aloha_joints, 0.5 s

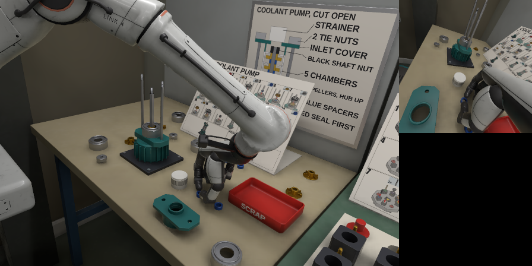R joints 46 49 77 5 93 -144, 510 -318 3, -18 10 -98, 51 86 0, 3, tips 24 48 154, 26 83 157, 9 62 97, -14 57 87, -30 57 78. Torso joints 437. Base. Camera 46 -711 457, 68 61 -41, 69 -72 7
[0.811, 0.860, 1.348, 0.088, 1.626, -2.505, 0.02, 0.024, 0.048, 0.154, 0.026, 0.083, 0.157, 0.009, 0.062, 0.097, -0.014, 0.057, 0.087, -0.030, 0.057, 0.078, 0.437, 0.000, 0.000, 0.000]

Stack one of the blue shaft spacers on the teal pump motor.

[0.811, 0.817, 1.347, 0.063, 1.675, -2.501, 0.00, 0.025, 0.055, 0.152, 0.027, 0.077, 0.154, 0.009, 0.062, 0.090, -0.015, 0.059, 0.081, -0.030, 0.059, 0.074, 0.437, 0.000, 0.000, 0.000]
